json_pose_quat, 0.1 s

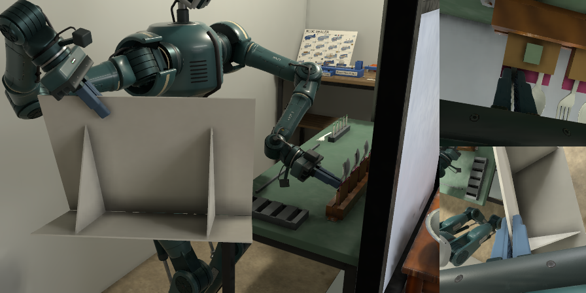R 259 -557 392, 37 46 -81, 48 -84 -26, 3. L 556 -6 92, 94 -1 -33, 2 100 1, 6. Base. Camera 915 -1136 623, -52 78 -34, 84 55 -1
{"right": {"position": [0.259, -0.557, 0.392], "rotation": [0.193, -0.929, -0.206, -0.240], "gripper": 0.003}, "left": {"position": [0.556, -0.006, 0.092], "rotation": [0.578, 0.009, 0.816, 0.000], "gripper": 0.006}, "base": [0.000, 0.000, 0.000]}

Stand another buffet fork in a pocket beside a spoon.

{"right": {"position": [0.259, -0.557, 0.393], "rotation": [0.194, -0.928, -0.206, -0.243], "gripper": 0.000}, "left": {"position": [0.555, -0.006, 0.092], "gripper": 0.021}}
